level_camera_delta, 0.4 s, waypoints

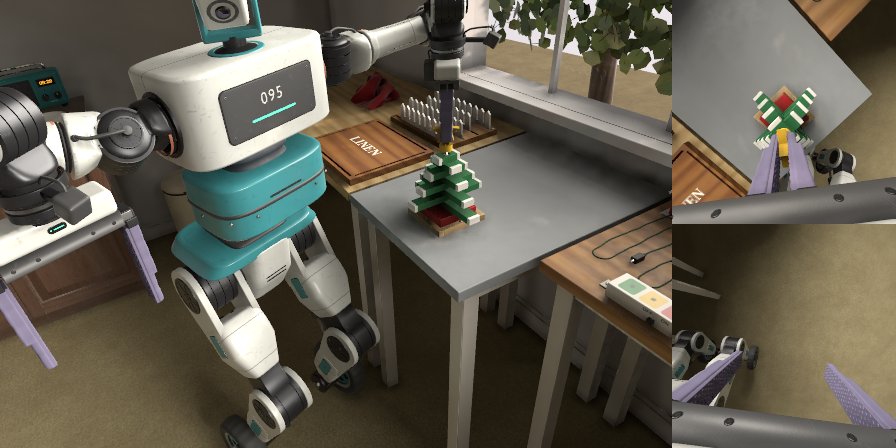R -337 400 431, 0 100 0, -70 0 -71, 128. L 188 443 967, 0 100 0, -19 0 -98, 12. Base. Camera 653, -6 55 83, 99 11 0

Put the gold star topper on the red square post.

R501500500 L499502500500547500488 B499500500
